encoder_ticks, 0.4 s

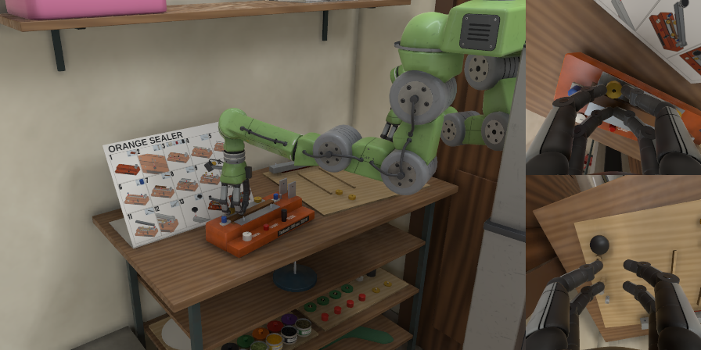R joints 25 -29 92 52 114 155 23, 422 -359 135, 0 0 -100, 43 90 0, 28, tips 18 -22 146, 18 22 146, -18 22 147, -18 -22 147. L joints 11 4 78 16 138 122 -120, 565 289 83, 0 0 -100, 39 -92 0, 18, tips 19 17 147, 18 -17 146, -18 -6 145, -18 6 145. Torso joints 693. Base. Camera -375 1157 716, 64 -67 -38, -72 -69 -1
2338,1720,3095,2644,3340,3817,2314,28,18,-22,146,18,22,146,-18,22,147,-18,-22,147,2171,2096,2938,2233,3618,3439,684,18,19,17,147,18,-17,146,-18,-6,145,-18,6,145,693,0,0,2048

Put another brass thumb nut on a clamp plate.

2338,1718,3097,2644,3340,3818,2312,28,18,-22,146,18,22,146,-18,23,147,-18,-22,147,2185,2101,2940,2228,3614,3443,239,4,18,8,143,18,-4,142,-18,4,141,-18,-4,141,693,0,0,2048
